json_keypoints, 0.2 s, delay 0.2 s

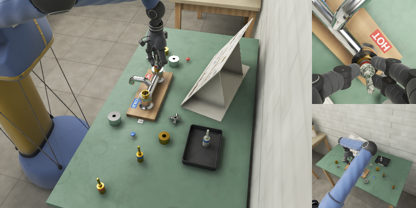R 762 4 119, 0 1 -100, -64 77 0, 13, tips 0 -17 175, 15 20 178, -15 17 177. Base. Camera 977 -978 894, -16 68 -72, 98 20 -3
{"arm": {"points": [761.2, 3.2, 238.8, 772.1, -8.8, 118.7, 751.0, 16.3, 118.8], "thumb": [0.0, -16.9, 175.3], "index": [15.2, 19.8, 177.9], "middle": [-15.2, 17.0, 176.9]}, "base": [0.0, 0.0, 0.000]}

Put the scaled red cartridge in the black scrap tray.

{"arm": {"points": [762.2, 3.0, 248.1, 768.9, -4.0, 128.0, 756.1, 11.3, 128.1], "thumb": [0.0, -1.7, 169.1], "index": [15.2, 3.7, 171.9], "middle": [-15.2, 5.0, 172.9]}}
